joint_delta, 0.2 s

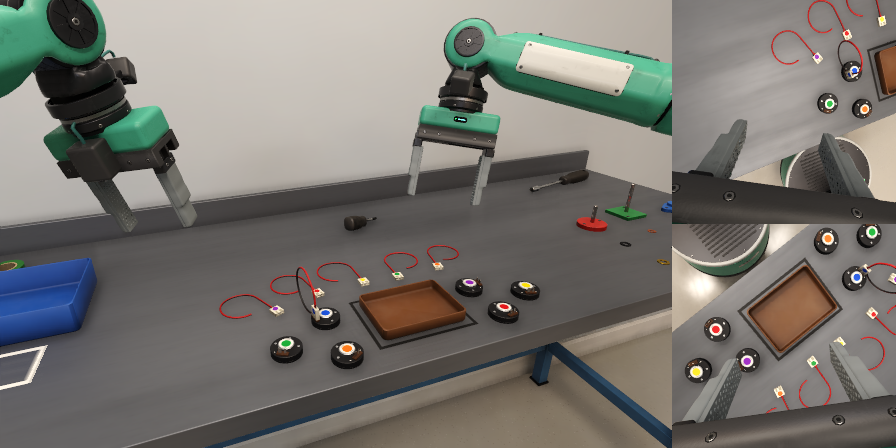R joints 85 31 -72 75 100 -101 74, 666 -154 183, -19 26 -95, 47 87 14, 85. L joints 87 50 -73 96 92 -88 19, 646 248 215, 17 -24 -96, -48 -87 14, 69. Torso joints 615. Camera 155 193 393, 87 -29 -40, -33 -94 -2

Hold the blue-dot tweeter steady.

R471491510496518541579496 L454501516520491565427493 T502
